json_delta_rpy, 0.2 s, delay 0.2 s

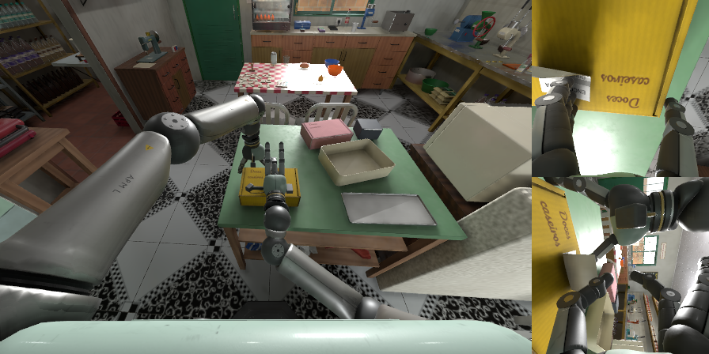R 601 -31 186, 99 0 -10, 10 1 99, 23, tips 0 -19 143, 23 102 129, 0 22 147, -23 102 129. L 675 41 85, -1 -7 -100, 4 100 -7, 126, tips 0 76 145, 23 -73 147, 0 -73 147, -23 -74 146. Base. Head 0 49. Camera 133 0 661, 66 0 -75, 0 -100 0

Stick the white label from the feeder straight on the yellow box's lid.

{"right": {"position": {"x": -0.1, "y": 0.1, "z": 7.5}, "rotation": {"roll": -0.1, "pitch": -0.4, "yaw": 0.1}, "grip": 0.22, "thumb": {"thumb_x": 0.0, "thumb_y": -10.4, "thumb_z": 3.8}}, "left": {"index": {"index_x": 0.0, "index_y": -2.1, "index_z": -0.6}}}
